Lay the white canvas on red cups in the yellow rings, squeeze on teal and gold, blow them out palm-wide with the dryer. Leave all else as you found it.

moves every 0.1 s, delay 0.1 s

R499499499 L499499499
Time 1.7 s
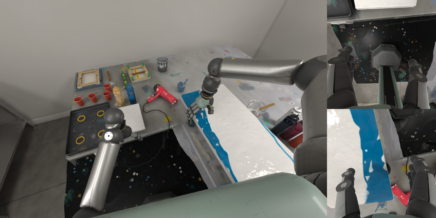C551 R555653366500600499402500481126t500425645i523574647m500574647r477574647e603552320 L448666327499600500598501520126t500576645i523426647m500426647r477426647e438638243

R498498501501497500500t500503500i500496500m500496500r500496500 L498498501501503500500t500496500i500504500m500504500r500504500
R497497504501492499500t500507500i500493500m500493500r500493500 L497496504502508501500t500493500i500508500m500508500r500508500
R495495508502487498500t500510500i500490500m500490500r500490500 L496493509504513501500t500490500i500510500m500510500r500510500
R494493512503482498500t500511500i500490500m500490500r500490500 L494491513506518502500t500489500i500510500m500510500r500510500
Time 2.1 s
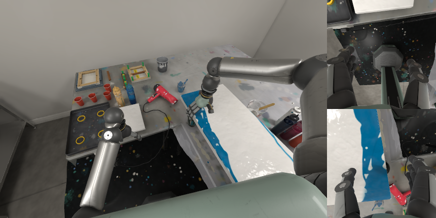C551 R555652368501600500404501474121t500429645i523568647m500568647r477568647e602552320 L447665329499600502599501511121t500571645i523432647m500432647r477432647e438638243

R493492517504476497500t500509499i500490499m500490499r500490499 L492489517508524503500t500490500i500510500m500510500r500510500
R491491520504472497500t500507499i500489499m500489499r500489499 L491486520509529503500t500492500i500511500m500511500r500511500
R491489522505469496500t500506500i500489500m500489500r500489500 L490485522510531503500t500494500i500511500m500511500r500511500
R491489523505466496500t500506500i500490500m500490500r500490500e483490508 L489484523510533503500t500494500i500511500m500511500r500511500
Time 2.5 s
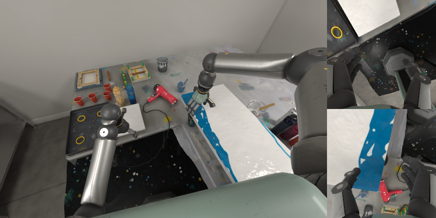C551 R552649376503600507420506440098t500440645i523555646m500555646r477555646e597549323 L444660337498599514596506474098t500560646i523445647m500445647r477445647e439637245

R490489523505466496500t500507500i500494500m500494500r500494500e484489507 L490484522510533505500t500494500i500504500m500504500r500504500
R490489524505466496500t500508500i500496500m500496500r500496500e485490506 L492482522510534507500t500493499i500504500m500504500r500504500
R491489523505467496500t500507500i500499500m500499500r500499500e486490505 L497480520508532511500t500492499
R491489523505466497500t500506500i500494500m500494500r500494500 L504476518506530516500t500495500i500505500m500505500r500505500
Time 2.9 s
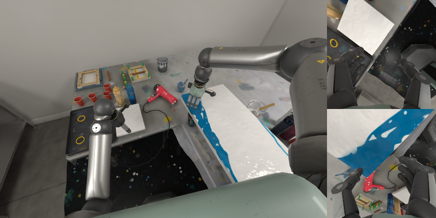C551 R548645387503599515460515410083t500446645i523547646m500547646r477547646e591544326 L441653348500596528571519432084t500553645i523452647m500452647r477452647e445636249

R490489524505465496500t500499500i500499500m500499500r500499500 L508474516506528521500t500501500i500501500m500501500r500501500
R491490524506466495500t500501500 L510473514506526523500t500499500
R490489523506467493500t500503500i500499500m500499500r500499500 L511474512505525523500t500497500i500501500m500501500r500501500
R490489523505466491500i500501500m500501500r500501500 L512473512505526523500t500485500i500507500m500507500r500507500
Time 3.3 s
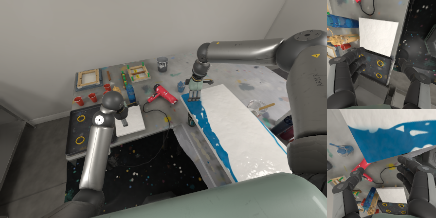C551 R545640399500597524511523403079t500449645i523545647m500545647r477545647e587541327 L444642355484591539528542414079t500551645i523454647m500454647r477454647e436633256

R490489523505467490500e478499507 L511473512505526523500t500498500i500499500m500499500r500499500
R490489524506468489500e479500506 L511473513506526524500i500498500m500498500r500498500
R490490523507469488500e480502506 L511474513506525523500
R490489523507468488500e480502506 L511473513505525523500
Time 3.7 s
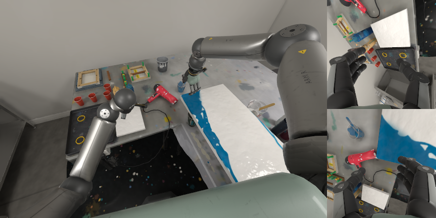C551 R541636410501595531559524423076t500452645i523546647m500546647r477546647e579538329 L449630362471579555476550416074t500546645i523455647m500455647r477455647e425628265

R491489523506467488500e482504505 L511473512505526523500
R491489523506468488500e484505504 L511474512505525523500
R491489523506469488500e484507504 L511473512505526524500
R491490522506470489500e486506503 L510473513505526523500
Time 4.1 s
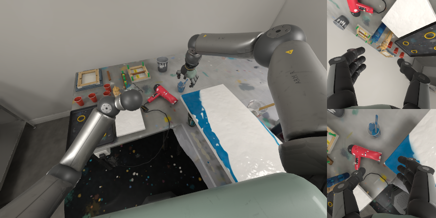C551 R537631421501592540591516462076t500452645i523546647m500546647r477546647e572539331 L455618368470563572431538438076t500548645i523454647m500454647r477454647e415620273

R492492518505473490500e487507503 L509474513505525522500
R494492516505477491500e489506502 L510472513506526523500
R496494512504483494500e491506502 L510473513506526524500
R497495508502487496500 L509473513505526524500
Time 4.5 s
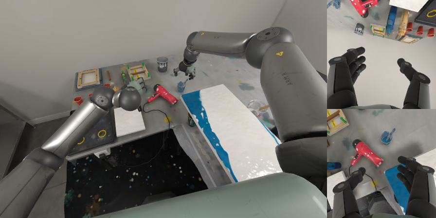C551 R534628429497589546600503500076t500452645i523546647m500546647r477546647e568541332 L460607375482547586404512473077t500548645i523454647m500454647r477454647e404607281

R498497504501492497500 L509473513505526524500e459423516
L509474512504525523500e465426509
L506473512504526523500e472432501
L505473510504526524500
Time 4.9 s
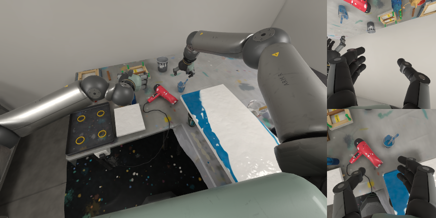C551 R533628432496588546600500509076t500452645i523546647m500546647r477546647e566541332 L464596381500538593403476510077t500548645i523454647m500454647r477454647e388577289

L496479502502525525500
L483488491499522527500
R500498498 L472496482497520529500
L466500477496518530500
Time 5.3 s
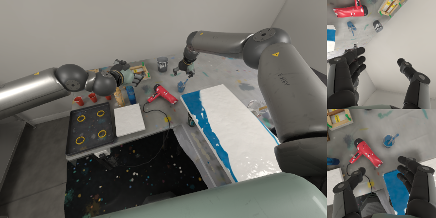C551 R533628432496588546600500509076t500452645i523546647m500546647r477546647e566541332 L460589380518541590430442541077t500548645i523454647m500454647r477454647e378558284

L464502475495517530500e480478476
L463502475495517531500e483477475
L465502475495517530500
L466503475494517530500
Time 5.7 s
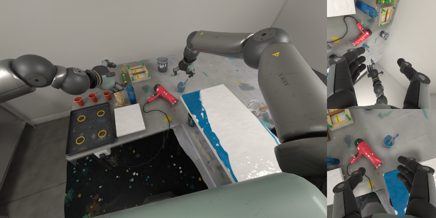C551 R533627432496588547600500509076t500452645i523546647m500546647r477546647e567541332 L445591370518555582475423558077t500548645i523454647m500454647r477454647e368548272

L465503475495518530500
L464503476495519529500
L464502475495521528500
L464502475494523526500
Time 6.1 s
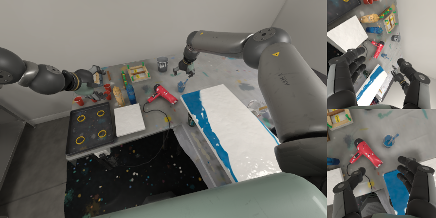C551 R533627432496588547600500509076t500452645i523546647m500546647r477546647e566541332 L429592359512568572527428563077t500548645i523454647m500454647r477454647e363543262

L465503476493525523500
L464502476493527522500
L465502476493527522500e494495479
L465503476493527522500e497492484
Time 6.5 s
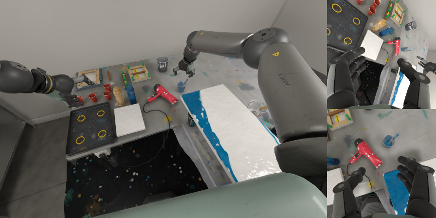C551 R533627432496588547600500509076t500452645i523546647m500546647r477546647e567541332 L413594349512579560571451550077t500548645i523454647m500454647r477454647e358542250

L465503476493527522500e498493487
L468502477493526521500
L472502479493522519500
L475502482494519516500
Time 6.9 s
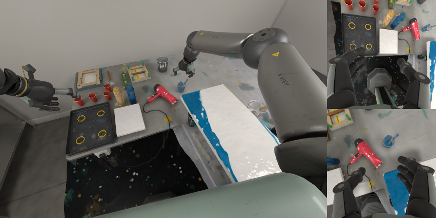C551 R533627432496588547600500509076t500452645i523546647m500546647r477546647e566541332 L397596339507588547596481520077t500548645i523454647m500454647r477454647e356540242

L481501487496515512500
L486501489497511509500e501494498
L493500493498507506500e501492499
hold
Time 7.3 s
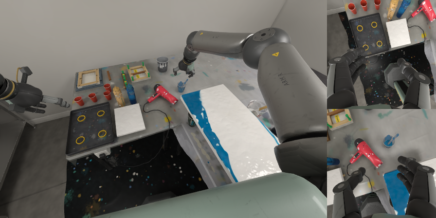C551 R533627432496588547600500509076t500452645i523546647m500546647r477546647e567541332 L389597333502591541600498500077t500548645i523454647m500454647r477454647e356539239

hold
hold
hold
hold
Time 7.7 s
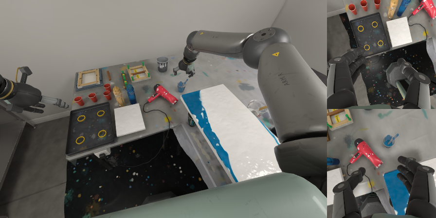C551 R533627432496588547600500509076t500452645i523546647m500546647r477546647e566541332 L389597333501591541600499498077t500548645i523454647m500454647r477454647e356538239

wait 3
R502499498 L502499498
R502498497 L502498498
R502498498 L502498498
hold
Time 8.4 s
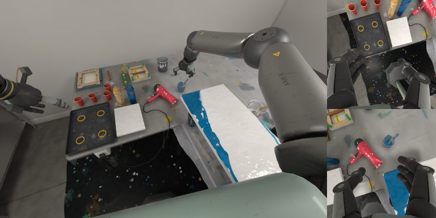C551 R533627431496588547600500509076t500452645i523546647m500546647r477546647e567541332 L389597333501591541600499499077t500548645i523454647m500454647r477454647e356537239

hold
hold
B502500502
B507500508
B514500517
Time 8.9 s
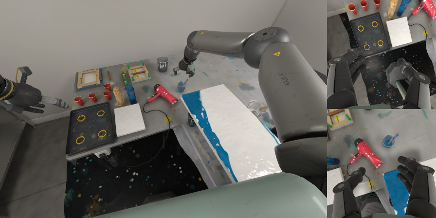C551 R533627432496588547600500509076t500452645i523546647m500546647r477546647e567541332 L389597333501591541600499499077t500548645i523454647m500454647r477454647e356538239

B522501527
B529501535
B535501542
B540502548
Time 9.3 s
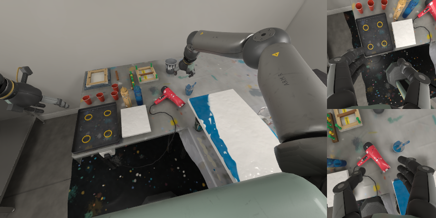C551 R533627432495588547600500509076t500452645i523546647m500546647r477546647e566541334 L389596334501591541600500499077t500548645i523454647m500454647r477454647e356537240

B545503554
B547503557
B548502559
B550503560
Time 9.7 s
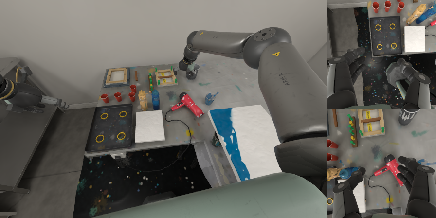C551 R533627432496588546600500509076t500452645i523546647m500546647r477546647e566541332 L389597333501591541600500499077t500548645i523454647m500454647r477454647e356537239

R501498497 B550503561
B548503558
B546502556
B543502552
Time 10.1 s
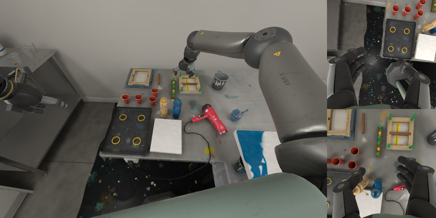C551 R533627431496589546600500509076t500452645i523546647m500546647r477546647e567541332 L389597332501591541600499499077t500548645i523454647m500454647r477454647e356537238

B537502545
B531502538
B526501532
B519500523
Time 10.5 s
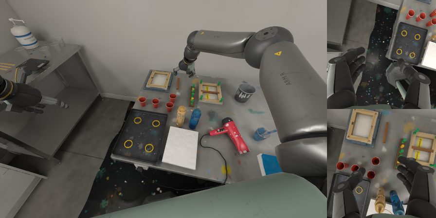C551 R534627431496589546600500509076t500452645i523546647m500546647r477546647e568540331 L390597332501591541600499499077t500548645i523454647m500454647r477454647e356537237

B512500515
hold
hold
hold
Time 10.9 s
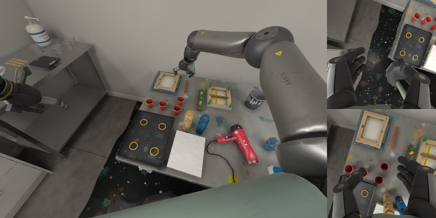C551 R534627431496589546600500509076t500452645i523546647m500546647r477546647e568540331 L390597332501591541600499499077t500548645i523454647m500454647r477454647e357537237

hold
hold
hold
hold
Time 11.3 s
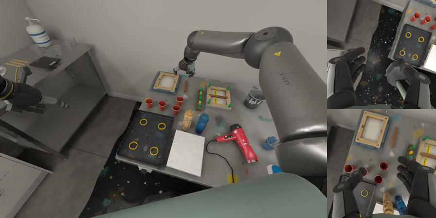C551 R534627432496588547600500509076t500452645i523546647m500546647r477546647e567541333 L389597333501591541600499499077t500548645i523454647m500454647r477454647e356538239

hold
R502501497e497506501 L502501497e500503502
R502507498e496512501 L502507498e501509502
R501515499e496518501 L501515499e501515503
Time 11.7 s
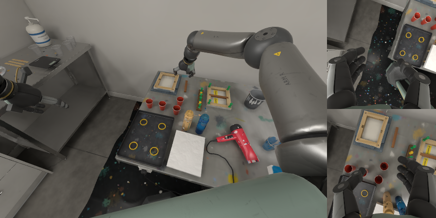C551 R534627431496588547600500509076t500452645i523546647m500546647r477546647e567541332 L390597333501591541600499499077t500548645i523454647m500454647r477454647e356538239

R500520499e496522501 L500519500e500518503
R501522499e496523501 L500522500e500519502
R501524498e496525501 L501524499e500521502
R501519498e496523501 L502519498e500520502
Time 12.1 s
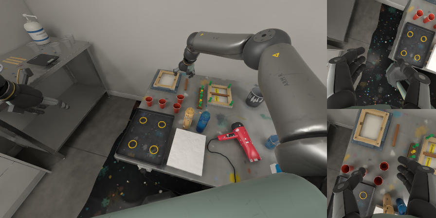C551 R534629431496588546600500509076t500452645i523546647m500546647r477546647e567542332 L389598333501591541600499499077t500548645i523454647m500454647r477454647e356538239

R502516498e496521501 L502515498e501518503
R502518499e496522501 L501518499e501519503
R501519499e496523501 L501519499e501519503
R501520499e496523501 L501519499e501519503
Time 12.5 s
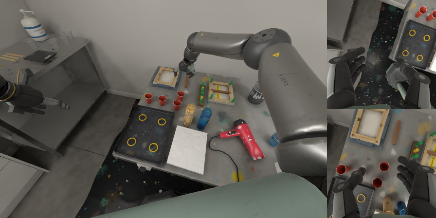C551 R534628432496588547600500509076t500452645i523546647m500546647r477546647e567542333 L389598333501591541600499499077t500548645i523454647m500454647r477454647e356538239

R501518499e496522501 L501518499e501519503
R501517498e497521501 L501517499e501519503
R501517498e496521501 L501517499e501519503
R501519499e496523501 L501519499e501520503
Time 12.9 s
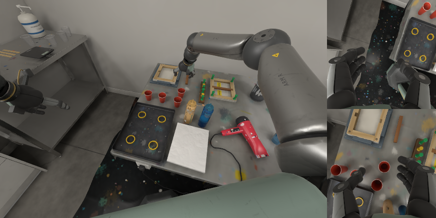C551 R534629431496588547600500509076t500452645i523546647m500546647r477546647e567542332 L389598333501591541600499499077t500548645i523454647m500454647r477454647e356538239

R501520499e496524501 L501519499e501520503
R501520499e497524501 L501520499e501520503
R501519499e497522501 L502519499e501519503
R501518498e496521501 L501517499e501518502
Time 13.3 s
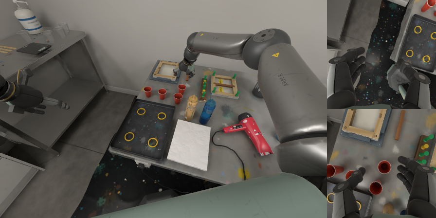C551 R534628432496588547600500509076t500452645i523546647m500546647r477546647e567542333 L389598333501591541600499499077t500548645i523454647m500454647r477454647e356538239

R501519498e496522501 L501518499e501520502
R501518499e497523500 L501518499e501521503
R501514499e497521500 L501515499e501519503
R501508499e497514500 L501508499e501511503
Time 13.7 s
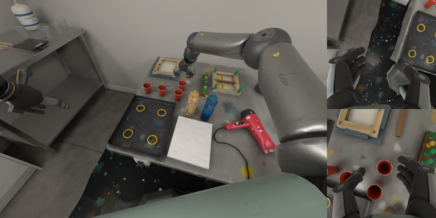C551 R534628432496588547600500509076t500452645i523546647m500546647r477546647e567541333 L389598333501591541600499499077t500548645i523454647m500454647r477454647e356538239

hold
hold
hold
hold
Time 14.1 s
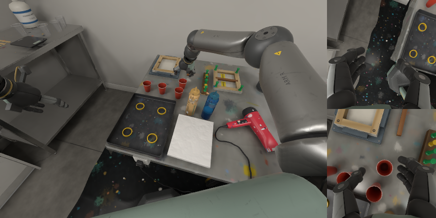C551 R534626432496588547600500509076t500452645i523546647m500546647r477546647e567540332 L389596333501591541600499499077t500548645i523454647m500454647r477454647e356537239

hold
R503512499
R505523499
R507530499500499500500
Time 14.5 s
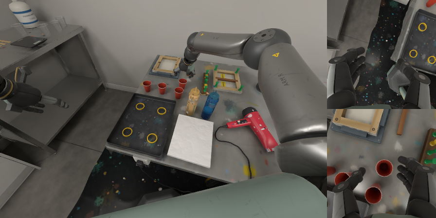C551 R534630432496588546600500509076t500452645i523546647m500546647r477546647e567542333 L389596333501591541600499499077t500548645i523454647m500454647r477454647e356537239

R506529500
R504528499
R502524499t500501500i500498500m500498500r500498500
R501520498t500504500i500495500m500495500r500495500
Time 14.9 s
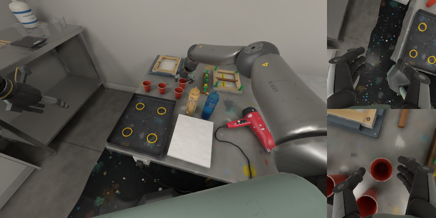C551 R536643432495589546599500510076t500452645i523546647m500546647r477546647e566549333 L389596333501591541600499499077t500548645i523454647m500454647r477454647e356537239

R501515499
R501509498t500504500i500496500m500496500r500496500
hold
Rt500501500
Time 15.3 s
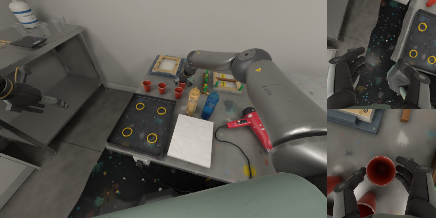C551 R536648432495588546599500510068t500455645i523541647m500541647r477541647e565554333 L389596333501591541600499499077t500548645i523454647m500454647r477454647e356537239

Rt500504500i500497500m500497500r500497500
Rt500502500
Rt500504500i500495500m500495500r500495500
Rt500505500i500495500m500495500r500495500
Ri500495500m500495500r500495500
Rt500505500i500495500m500495500r500495500
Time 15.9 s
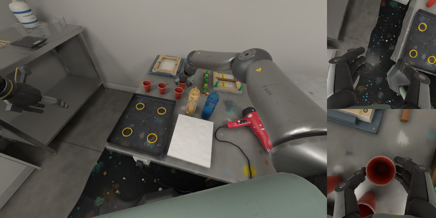C551 R536648432495588547599500510060t500459645i523537647m500537647r477537647e565554333 L389596333501591541600499499077t500548645i523454647m500454647r477454647e356537239

Rt500505500i500495500m500495500r500495500
Rt500505500i500495500m500495500r500495500
Rt500505500i500495500m500495500r500495500
Rt500501500i500495500m500499500r500495500
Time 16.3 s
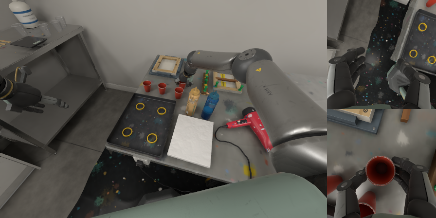C551 R536648432495588546599500510050t500464645i523531647m500532647r477531647e565554333 L389596333501591541600499499077t500548645i523454647m500454647r477454647e356537239

Ri500495500r500495500
Ri500495500r500495500
Ri500495500r500495500
Ri500498500r500495500
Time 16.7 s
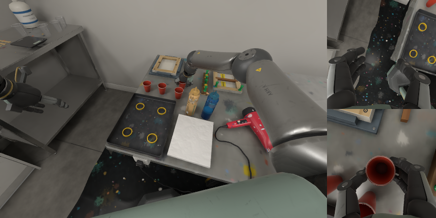C551 R536648432495588547599500510050t500464645i523526647m500532647r477526647e565554333 L389596333501591541600499499077t500548645i523454647m500454647r477454647e356537239

Ri500501500r500495500
Ri500499500r500499500
Rt500505499i500497499m500498499
Rt500507498i500496499m500497499r500498499
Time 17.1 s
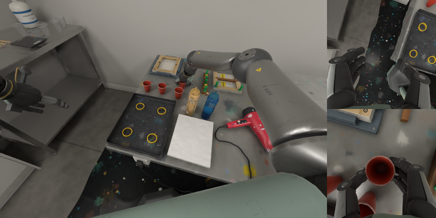C551 R536648432495588546599500510050t500464646i523525647m500531647r477522647e565554333 L389596333501591541600499499077t500548645i523454647m500454647r477454647e356537239

hold
Rm500497500r500497499
hold
hold
